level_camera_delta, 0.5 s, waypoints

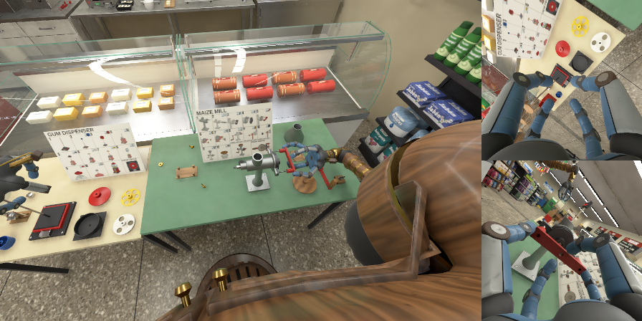R 235 711 494, -98 -10 -17, -17 0 99, 133, tips 0 -78 179, 25 0 168, -1 74 179, -27 0 170. L -666 515 253, -32 91 28, 94 34 -3, 56, tips 0 38 179, 37 0 179, 0 -38 179, -37 0 179. Base. Camera 901, 0 82 57, 100 0 0

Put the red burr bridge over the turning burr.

R495501500500500500485t500538493i500500500m501448486r500500500 L500500500500500500501t500500500i500500500m500500500r500500500 B500500500
